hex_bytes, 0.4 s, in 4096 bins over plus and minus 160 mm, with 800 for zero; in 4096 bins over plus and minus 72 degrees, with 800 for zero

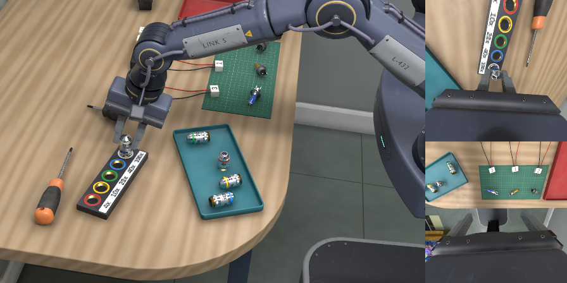R 173 718 1227, 0 100 0, 6 0 100, 110. L -104 890 1003, -24 97 3, -95 -24 17, 25. Camera 944, 4 66 75, 100 -7 0

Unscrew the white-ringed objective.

8008018008008008000007F67FF8028027FD2CDD4B
